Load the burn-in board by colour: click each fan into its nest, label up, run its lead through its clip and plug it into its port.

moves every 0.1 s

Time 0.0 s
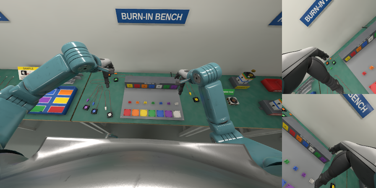C558 R556611333500600500504500600096t515488623i521606624m504606625e585602256 L459594334500600500496500400096t515512623i521394624m504394625e394570283 E502558

hold
R500503500 L500503500e502507499
R500510500e498511500 L500510500e506521498
R500519500e497520500 L500519500e508534498
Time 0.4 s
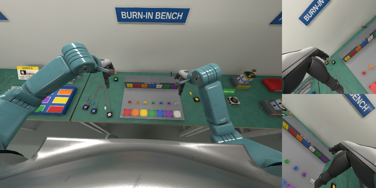C558 R556611333500600500504500600096t515488623i521606624m504606625e584602255 L459594333500600500496500400096t515512623i521394624m504394625e395571282 E502558

R500524500e497525500 L500525501e509539498
R500526500e497525499 L500526501e509539498
R500525500e497524499 L500524500e509537498
R500520500e497523501 L500520499e509534499
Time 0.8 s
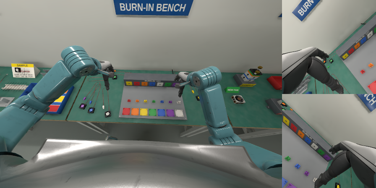C558 R556613331500600500504500600096t515488623i521606624m504606625e583603252 L459595331500600500496500400096t515512623i521394624m504394625e399578279 E502558

R500512500e497520505 L500513499e510530502
L500504500e509518502
hold
hold
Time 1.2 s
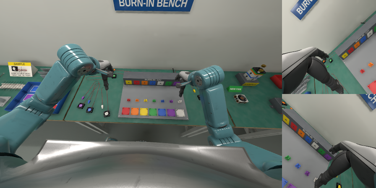C558 R556610330500600500504500600096t515488623i521606624m504606625e582604253 L459593330500600500496500400096t515512623i521394624m504394625e402583278 E502558

hold
hold
hold
R500500500 L500500500
Re500503503 L500499500e501503503
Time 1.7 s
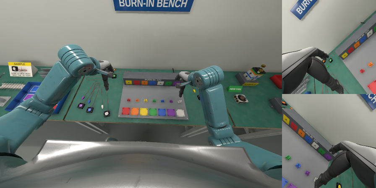C558 R556611330500600500504500600096t515488623i521606624m504606625e582604252 L459594330500600500496500400096t515512623i521394624m504394625e402583278 E502558

R500499500e500506505 Le502505505
Re499508507 Le502507507
Re499509508 Le502507508
Re500510510 Le503508509
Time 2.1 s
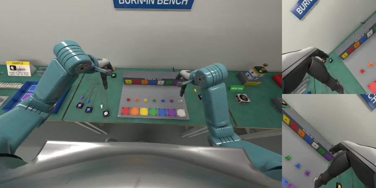C558 R556607329500600500504500600096t515488623i521606624m504606625e582603254 L459590329500600500496500400096t515512623i521394624m504394625e402582279 E502558

Re500511511 Le503509511
Re499512513 Le504510512
Re499513514 L500499500e503509514
Re499513516 Le497502516
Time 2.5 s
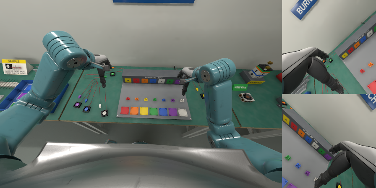C558 R556600327500600500504500600096t515488623i521606624m504606625e582602257 L459583327500600500496500400096t515512623i521394624m504394625e404579282 E502558

Re499513517 Le491494517
Re500512518 Le489491516
R500499500e515505519 Le489491515
Re536494521 Le491492514
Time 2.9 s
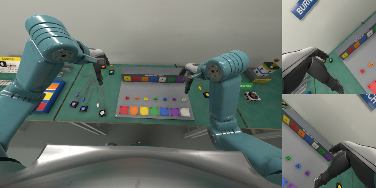C558 R556592324500600500504500600096t515488623i521606624m504606625e584599262 L459575324500600500496500400096t515512623i521394624m504394625e400569286 E502558

Re543488521 Le492493513
Re536488518 Le494494512
Re527489516 L500500500e495495510
R500500500e522491514 Le496495508
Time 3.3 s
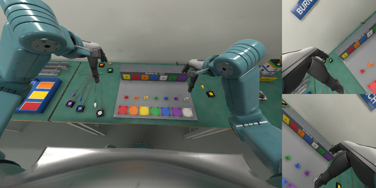C558 R556585321500600500504500600096t515488623i521606624m504606625e599586267 L459568321500600500496500400096t515512623i521394624m504394625e397559289 E502558

R500501500e517493512 Le496496507
Re513494510 Le497498506
Re509495507 L500501500e498498505
Le498499503
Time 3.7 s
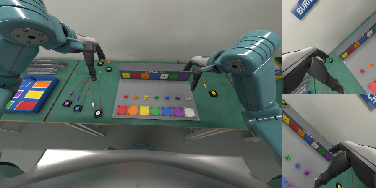C558 R556580319500600500504500600096t515488623i521606624m504606625e605579270 L459563319500600500496500400096t515512623i521394624m504394625e395552289 E502558

R500501500e504498503
hold
hold
hold
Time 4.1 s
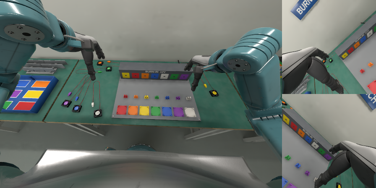C558 R556579319500600500504500600096t515488623i521606624m504606625e606577270 L459562319500600500496500400096t515512623i521394624m504394625e395551290 E502558

E499488
E496463
E494436
R500500500 E493423
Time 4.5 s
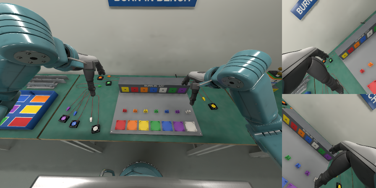C548 R554583317500600500502500600096t515488623i521606624m504606625e605581269 L457566316500600500498500400096t515512623i521394624m504394625e394555285 E501548

E494431
hold
hold
hold
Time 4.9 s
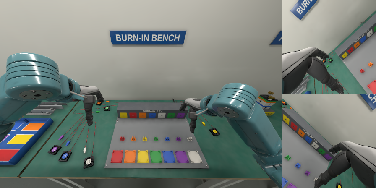C537 R553587316500600500500500600096t515488623i521606624m504606625e604585269 L456570313500600500500500400096t515512623i521394624m504394625e393559281 E500537

hold
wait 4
Li499500500m500510500
Li497500500m500534493
Li495500500m501554471
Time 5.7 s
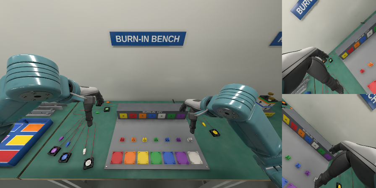C537 R553587316500600500500500600096t515488623i521606624m504606625e604585269 L456570313500600500500500400096t515512623i520394624m504409624e393559281 E500537

Li495500500m502548457
Lm502525463
hold
Lm500503492
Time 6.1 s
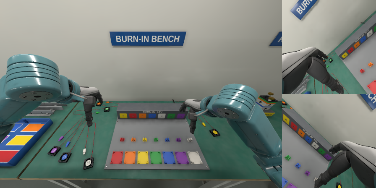C537 R553587316500600500500500600096t515488623i521606624m504606625e604585269 L456570313500600500500500400072t515512623i515395624m506456580e393559281 E500537

Lm500501494
hold
hold
hold
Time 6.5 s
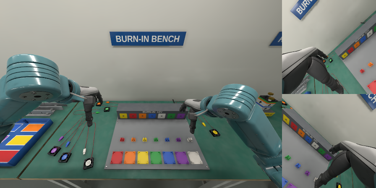C537 R553587316500600500500500600096t515488623i521606624m504606625e604585269 L456570313500600500500500400072t515512623i515395624m506457574e393559281 E500537

Ri499500500m500490500
Ri497500500m500466493
Ri495500500m501446471
Ri495500500m502452457
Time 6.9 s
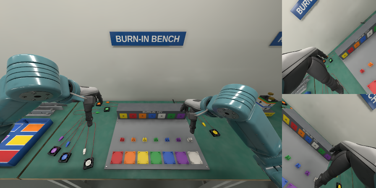C537 R553587316500600500500500600079t515488623i517605624m504558607e604585269 L456570313500600500500500400072t515512623i515395624m506457574e393559281 E500537

Rm502475463
hold
Rm500498493
Rm500499494
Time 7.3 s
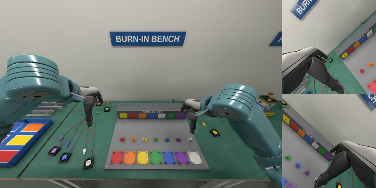C537 R553587316500600500500500600072t515488623i515605624m506544578e604585269 L456570313500600500500500400072t515512623i515395624m506457574e393559281 E500537

hold
hold
B498497500
B492488500
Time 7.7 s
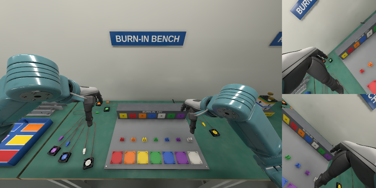C537 R553587316500600500500500600072t515488623i515605624m506543574e604585269 L456570313500600500500500400072t515512623i515395624m506457574e393559281 E500537

B484475500
B477464499
B473457499
B472457499
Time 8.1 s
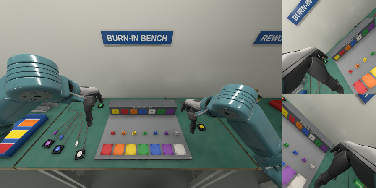C537 R552587316500600500500500600072t515488623i515605624m506543574e602585271 L456570313500600500500500400072t515512623i515395624m506457574e391559283 E500537

B476462500
B482472500
B491486500
L498501502
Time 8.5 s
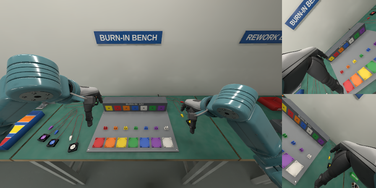C537 R552588316500600500500500600072t515488623i515605624m506543574e604585270 L456570313500600500500500400072t515512623i515395624m506457574e392559282 E500537

hold
hold
hold
hold
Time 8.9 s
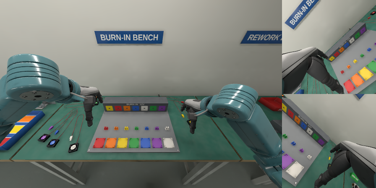C537 R552587316500600500500500600072t515488623i515605624m506543574e604585269 L456570313500600500500500400072t515512623i515395624m506457574e393559282 E500537

hold
hold
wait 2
R498500501500498502500t500504501i500490502 L496503499500503500500t500496501i500510502
R497500502500495504500t500510501i500485501e508496496 L490506498500506500500t500490502i500515502e482497484
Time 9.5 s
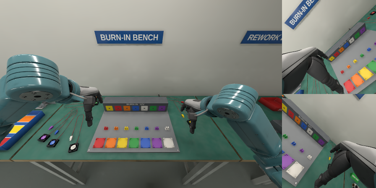C537 R552588316499600500499500600070t515489623i515603624m506543574e604585269 L455571313500600500498500400069t515511623i515397624m506457574e392560280 E500537

R494500503500492506500t500511501i500485496e514492493 L482510496500510500500t500489501i500515501e469495470
R492500504499489509500t500511499i500488490e516491490 L477514495501514500500t500487500i500511500e463497458
R491500505498487511500t500510495i501488484e515493489 L473517494501516499500t500490500i500511500e463502451
R490500505498487512500t500512488i501489487e510498491 L471518494500517499500t500489500i500504500e467501447
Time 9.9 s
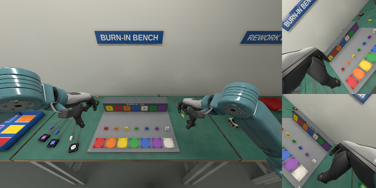C537 R549588318487599498484500599044t515504623i516581615m506543574e611582265 L446577311500600501479501402045t515496625i515415626m506457574e378559265 E500537

R489501505498487512500t500512484i501490493 L471518494500518500500t500495500i500504500e470492445
R490501506497486511500t500510487i501491498 L471518494500518500500t500497500
R490500506496486511500t501511493i501495500 L471518493501518499500t500497500
R490500507496487511500t501510498i500496500 L471518494501518499500i500501500
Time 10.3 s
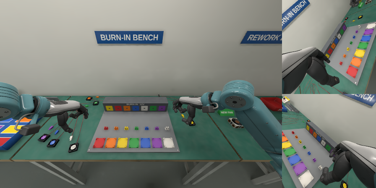C537 R544588320472595489464501593023t516518607i517570608m506543574e611584264 L434584308501600501454501411037t515490625i515419626m506457574e367552242 E500537

R489500507496487511500t500500499i500497499 L472517494501518500500t500497500
R489501506495487511500t500499499i501495498m500500498 L472518495500517500500i500505500
R489501506494486510500t500501500i500499500m500501500 L472519495500517499500i500501500
R489501507494486510500m500500501 L474520495501517499500t500499500i500499500
